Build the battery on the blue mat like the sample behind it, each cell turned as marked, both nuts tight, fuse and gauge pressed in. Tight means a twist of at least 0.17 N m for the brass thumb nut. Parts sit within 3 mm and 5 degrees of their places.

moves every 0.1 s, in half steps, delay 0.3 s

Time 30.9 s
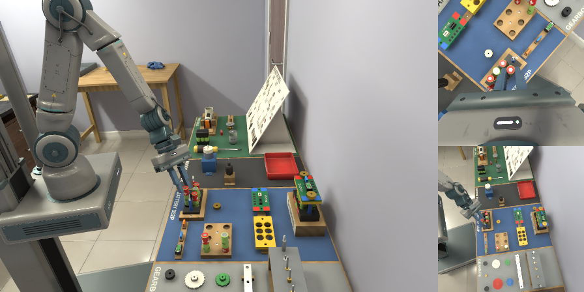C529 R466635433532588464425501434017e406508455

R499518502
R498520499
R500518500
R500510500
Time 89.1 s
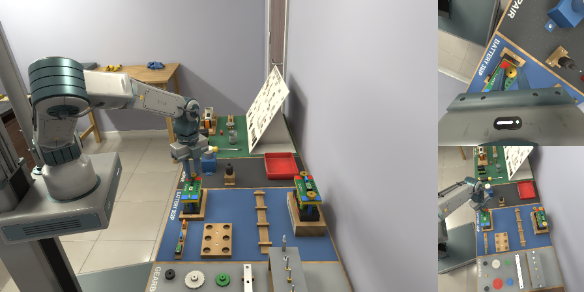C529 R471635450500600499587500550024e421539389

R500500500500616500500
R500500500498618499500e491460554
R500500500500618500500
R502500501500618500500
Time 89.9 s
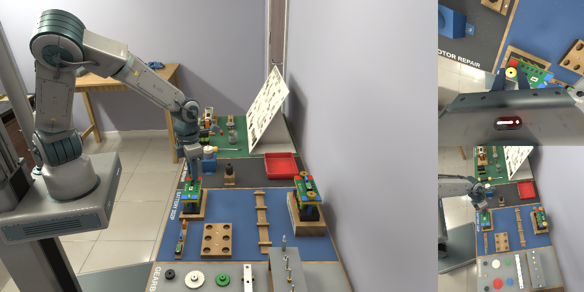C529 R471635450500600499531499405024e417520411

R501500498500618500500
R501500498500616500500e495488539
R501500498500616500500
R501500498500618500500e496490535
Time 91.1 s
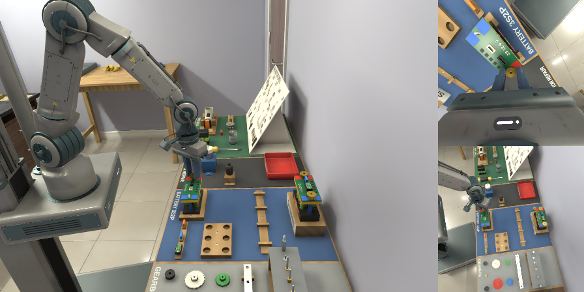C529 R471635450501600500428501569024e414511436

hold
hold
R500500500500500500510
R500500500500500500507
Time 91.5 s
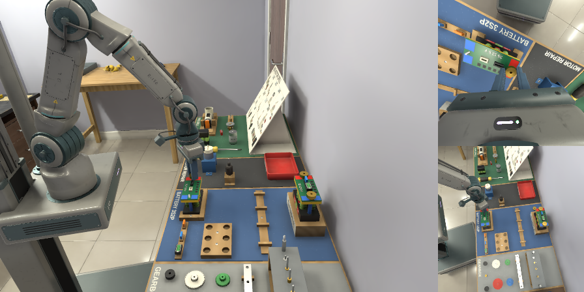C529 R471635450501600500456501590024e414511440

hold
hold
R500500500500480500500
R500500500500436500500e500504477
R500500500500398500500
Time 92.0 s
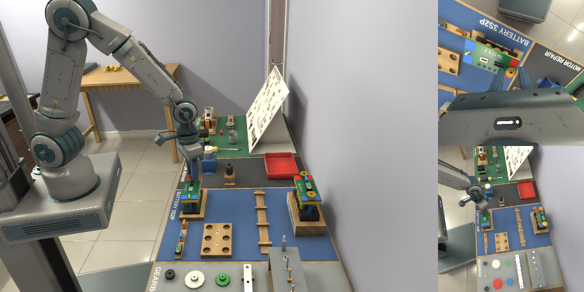C529 R471635450501600500456501590031e414511440

R501500498500384500500
R500500500500382500500
R500500500500384500500e504506465
R500498500500384500500
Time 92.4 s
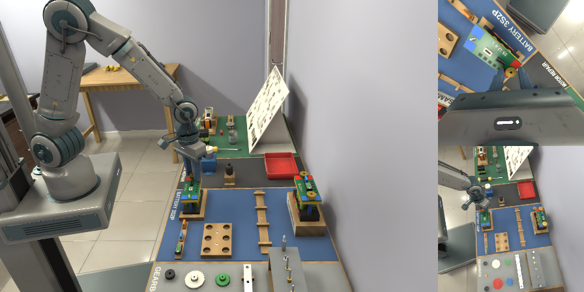C529 R471635450501600500423501564031e414512437

R500500500500382500500
R500500500499382502500e506512462
R500500500499382502500
R500500500500382500500
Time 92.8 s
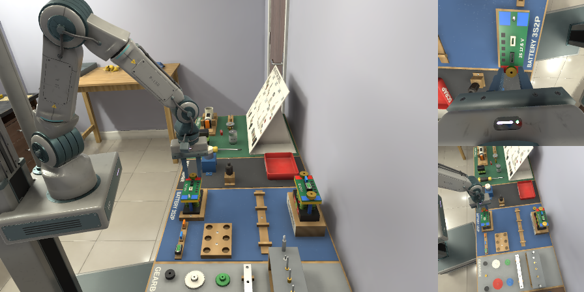C529 R471635450501600500402501481031e415513430

R499500502500382500500e505518454
R500500500500384500500
R501502498500384500500
R499500502500382500500e509528449
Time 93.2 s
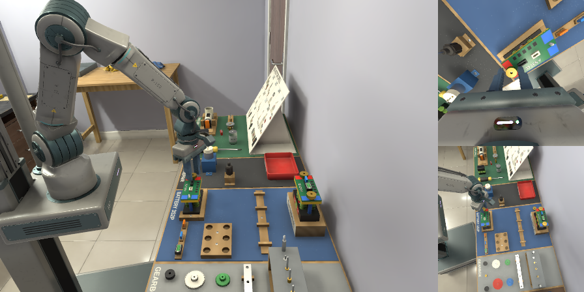C529 R471635450500600499443499418031e416515422

R499500502499382502500
R500500500499384502500
R500502500500382500500e509538446
R500500500500382500500
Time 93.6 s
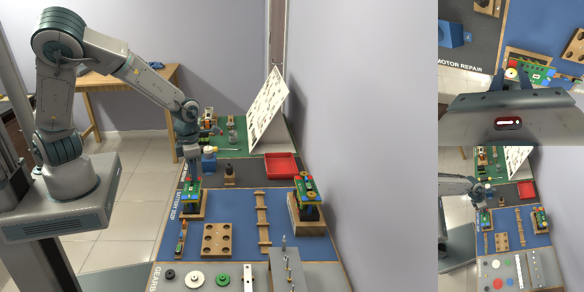C529 R471635450501600499528499404031e417520411

R498500499500384500500e510546447
R499500502500382500500
R500502500500382500500
R500500500500382500500e511550456
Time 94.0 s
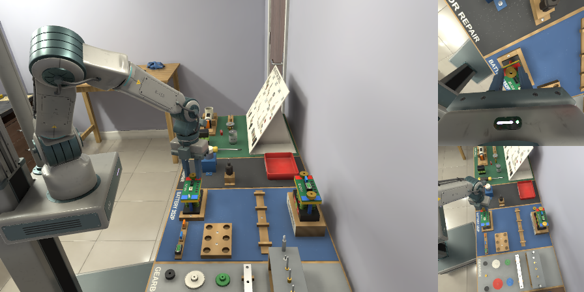C529 R471635450500600499596499471031e419528400

R500500500500382500500
R498500499500384500500e512552461
R498500499500384500500
R500502500500382500500e512550471
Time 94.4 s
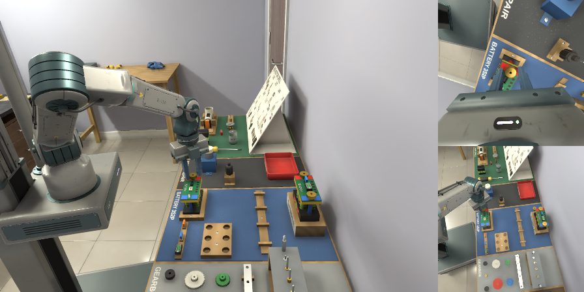C529 R471635450500600499583500556031e421538389

R500502500500382500500
R500500500500382500500e511548476
R501500498498382499500
R500500500500400500500e509540484
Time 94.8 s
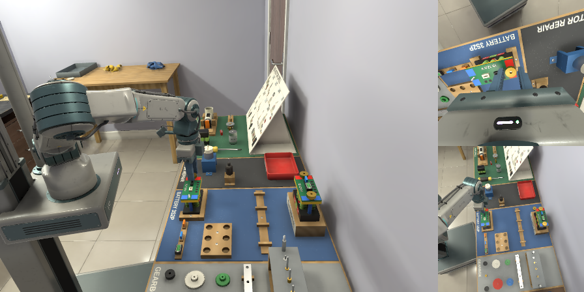C529 R470636450500600499509501600031e423549382

R499500502500446500500
R500500500500484500500
hold
hold
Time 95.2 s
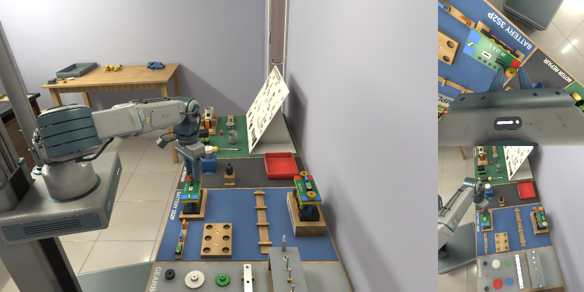C529 R471636450500600499432501573031e426559377

R500500500500502500481
hold
R500500500500500500500
hold
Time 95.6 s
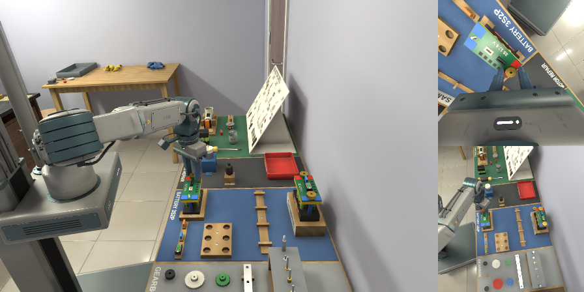C529 R471636450500600499427501568031e426560377

R500500500500518500500
R500500500500564500500
R500500500500602500500e492464517
R500500500500616500500
R500500500500618500500
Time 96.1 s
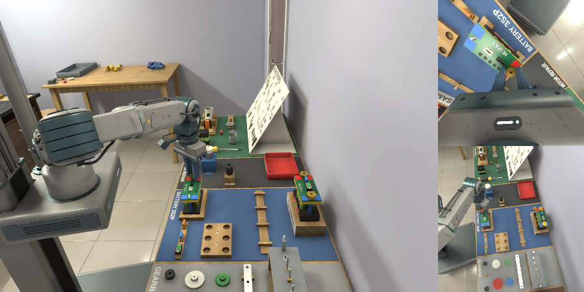C529 R471636450500600499431501572023e426559377

R499500502500618500500e491454526
R499500502500618500500
R499500502500618500500
R500500503500618500500e490454536
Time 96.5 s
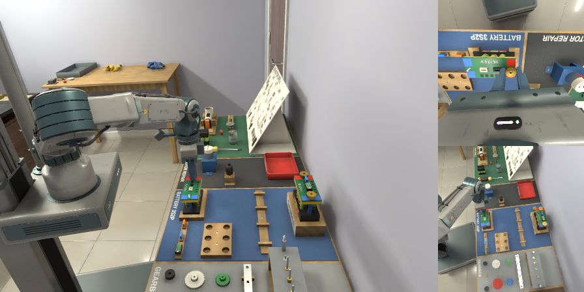C529 R471636450500600499494501600023e423549382

R500500503500616500500
R502500501500616500500
R502500501500618500500e492454544
R502500501500618500500
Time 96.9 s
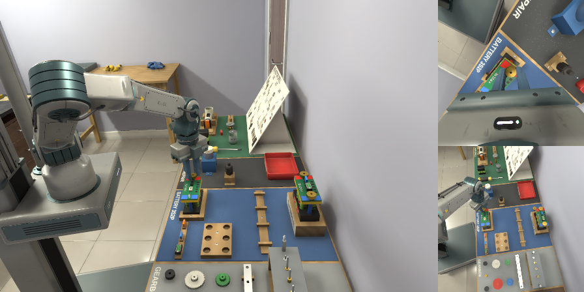C529 R471636450500600498581501559023e421539389

R502500501500618500500
R502500501498618499500e490460553
R502500501498618499500
R502500501500618500500
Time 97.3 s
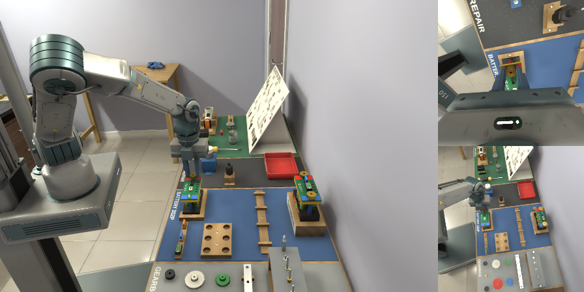C529 R471636450500600499597500475023e419529399

R502500501500618500500e492470550
R502500501498616499500
R503500500498616499500e493478548
R503500500498618499500
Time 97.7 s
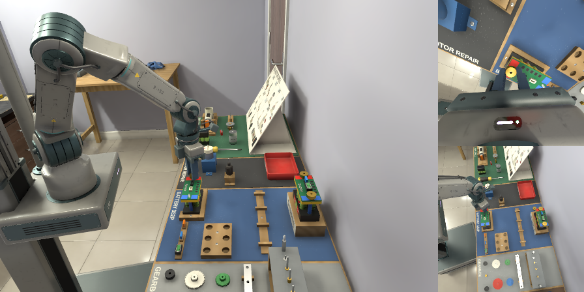C529 R471635450499600499541499409023e417521410

R501500498500618500500
R501500498500618500500e495486539
R500500500500618500500
R498500499500618500500e496488535
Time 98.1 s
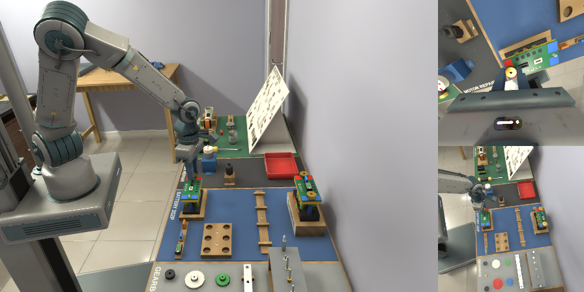C529 R471635450500600499456499410023e416516421

R498500499500618500500
R498500499500616500500
R498500499499616502500e498494529
R498500499499618502500
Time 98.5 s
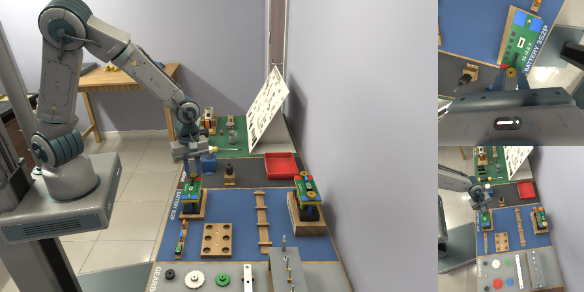C529 R471635450500600500403500477023e415513429

R498500499499618502500
R498500499499600502500
R500500500500554500500
hold
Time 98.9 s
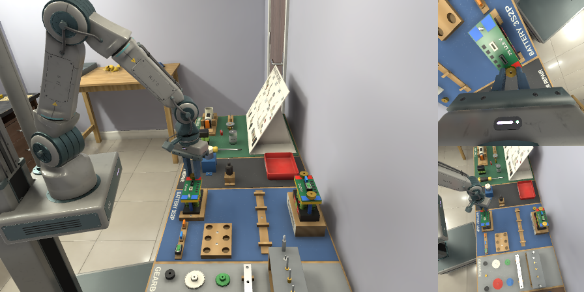C529 R471635451501600501421501561023e414511436

hold
R500500500500500500510
R500500500500500500508
R500500500500496500500
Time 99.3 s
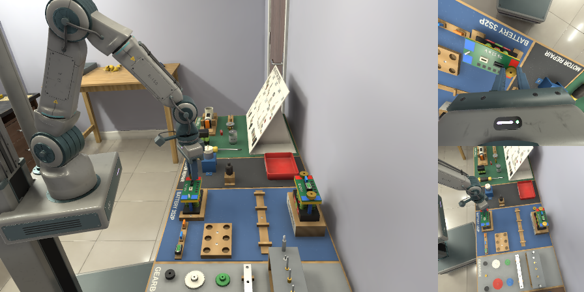C529 R471635451501600500456500590023e414511440

R500500500500460500500e502504481
R500500500500412500500
R501500498500388500500
R500500500500382500500
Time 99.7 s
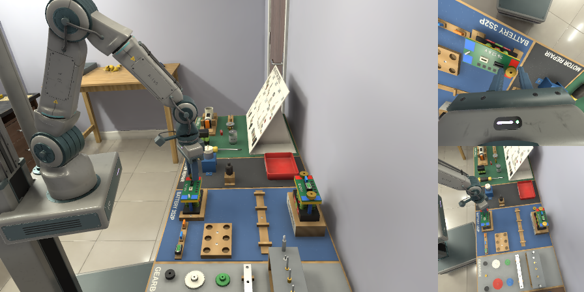C529 R471635450501600500455501589031e414511440

R500500500500382500500
R500500500500382500500e504508462
R500500500500382500500
R500500500500382500500
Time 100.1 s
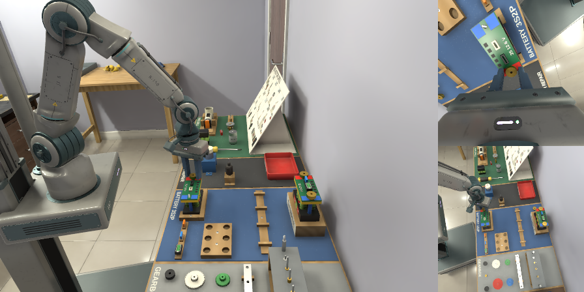C529 R471635450501600500406501535031e414512434

R499500502499380502500e506514459
R500500500499380502500
R501500498500382500500
R500500500500382500500e505518454
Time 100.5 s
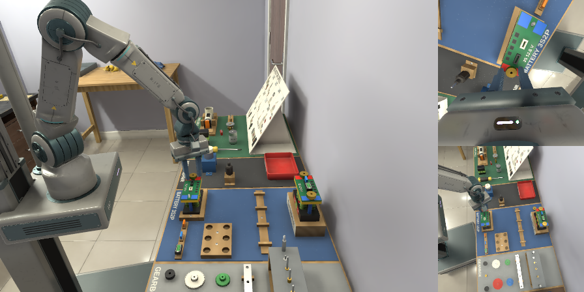C529 R471635450501600500409501459031e415514427

R499500502500382500500
R500500500500382500500
R499500502500382500500e509530446
R500500500500382500500
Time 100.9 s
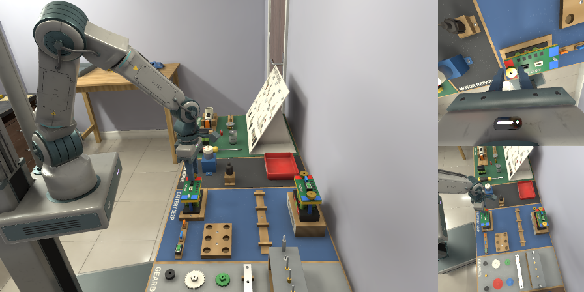C529 R471635450500600499486499401031e416517417

R501502498500382500500
R500500500500382500500e511542446
R499500502499382502500
R500500500500382500500e511548450
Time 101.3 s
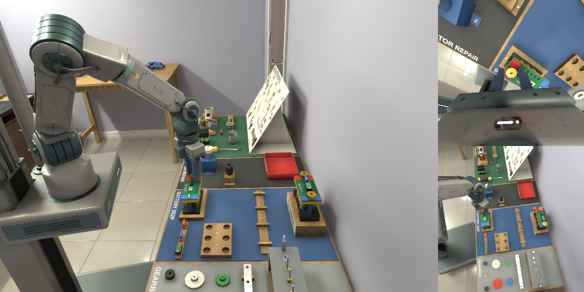C529 R471635450500600499568499427031e418523406

R499500502500382500500
R498500499500382500500e510550455
R500502500500380500500
R500502500500380500500e512552461
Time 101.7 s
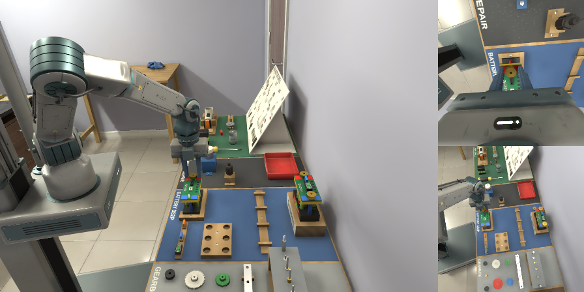C529 R471636450500600499600500507031e420533395

R500500500500382500500
R500500500500382500500e510550467
R500500500500382500500
R500500500500384500500e509548474
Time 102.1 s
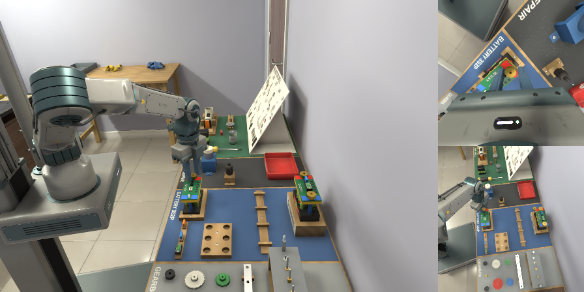C529 R471636450500600499556501583031e422544385

R500500500500422500500
R500500500500468500500
hold
hold
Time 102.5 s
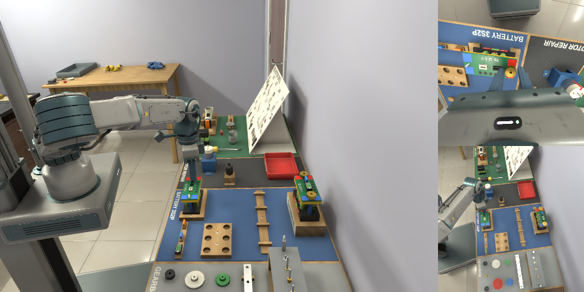C529 R471636450500600499472501596031e425554379

R500500500500502500481
hold
hold
hold
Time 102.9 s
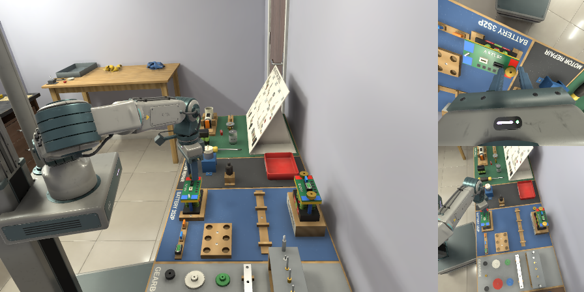C529 R471636450500600499459501591031e425556379

R500500500500502500500
R500500500500538500500
R500500500500584500500e493466515
R499500502500610500500
R499500502500614500500e492454527
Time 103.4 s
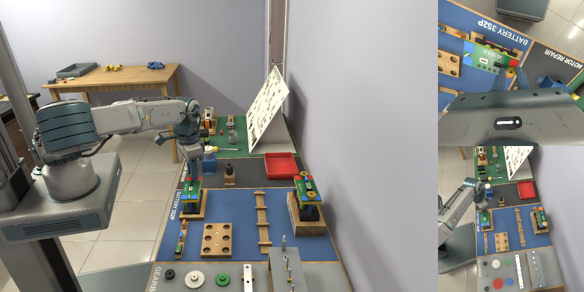C529 R471636450500600499460501592023e425556379

R499500502500614500500
R499500502500616500500
R499500502500616500500e491454538
R500500503500614500500
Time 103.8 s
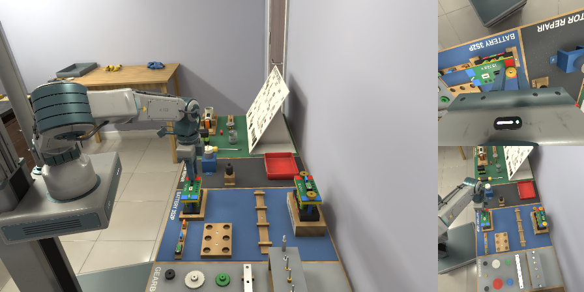C529 R471636450500600499531501595023e423547383

R500500503500614500500
R500500503500614500500e493456545
R502500501500614500500
R502500501500616500500e492462547
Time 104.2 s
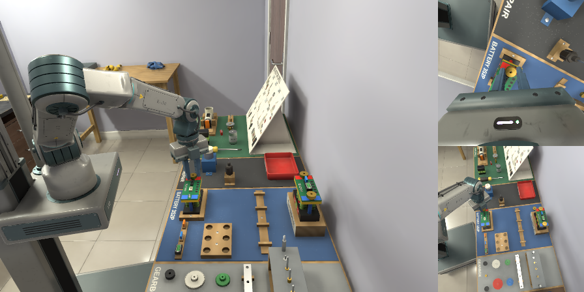C529 R471636450500600499592500538023e421536391

R502500501500616500500
R502500501500614500500
R502500501500614500500e493466552
R502500501500616500500
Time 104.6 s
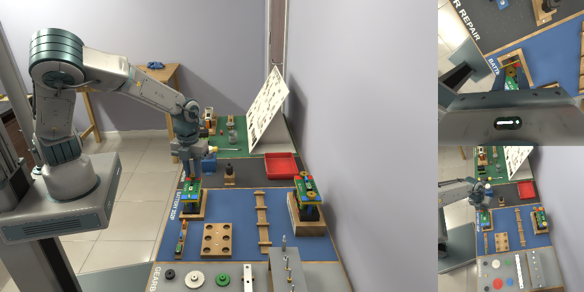C529 R471636450500600499593499464023e419527401

R502500501500616500500e495474549
R502500501500614500500
R500500500500614500500
R501500498500614500500e494484541
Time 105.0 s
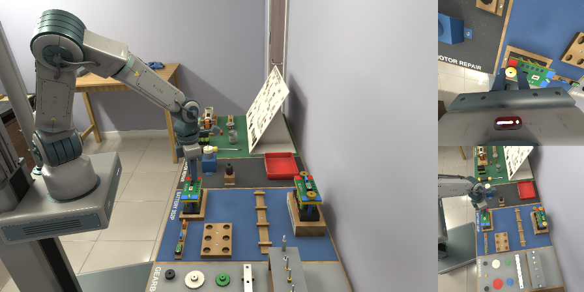C529 R471635450500600499523499403023e417520412

R501500498500614500500
R501500498500614500500e495488536
R498500499500614500500
R498500499500616500500e496490532
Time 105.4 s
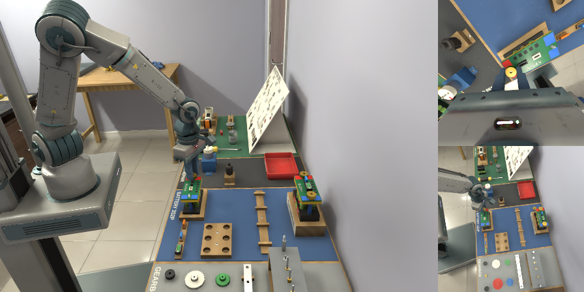C529 R471635450500600499441499419023e416515422

R498500499499616502500
R498500499499614502500
R498500499499614502500e497494530
R498500499500612500500
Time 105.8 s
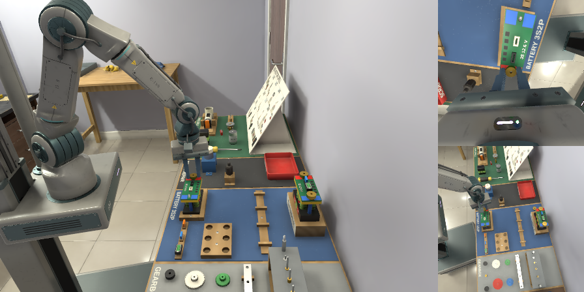C529 R471635450501600500402501482023e415513430

R498500499500578500500
R500500500500534500500
R500500500
hold
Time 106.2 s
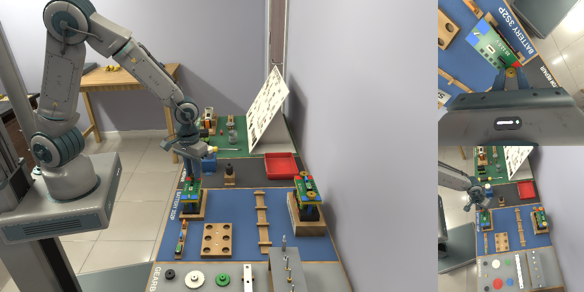C529 R471635450501600500428500569024e414511437

R500500500500502500510
R500500500500500500508
hold
hold
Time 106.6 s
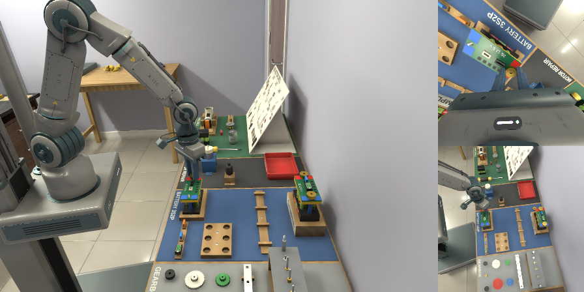C529 R471635450501600500439501579023e414511438

R500498500
R500488500
R500476500
R514476498496490502500
R535482497493474502500
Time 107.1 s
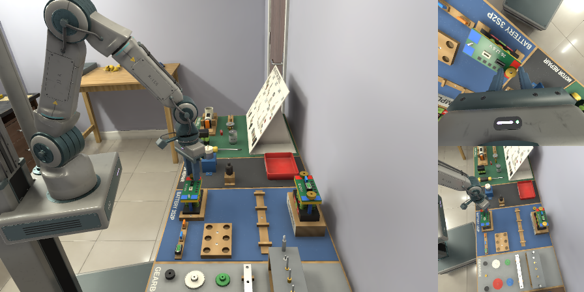C529 R471635450501600500439501579031e414511438

R564492496489454504500e544522488
R585496494485438506500e565536487
R596500493482430507500e573544493
R600500494480426507500e571546499
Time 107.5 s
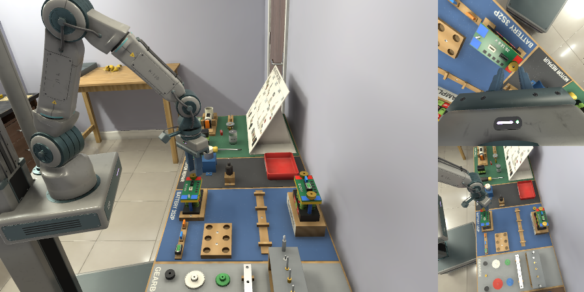C529 R475630450500600498432502573031e414511439

R602500492480424507500
R603500493481422505500
R603500493482422501500
R602500492482424497500
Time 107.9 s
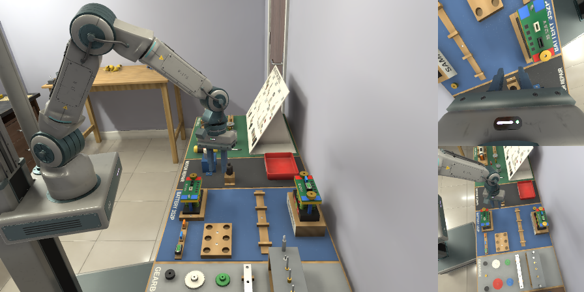C529 R494630449499599485405504530031e428520437

R602500492483424492500e534536496
R603500493484424488500e529532489
R603500493484424485500e524528485
R603500493485422483500e523530480
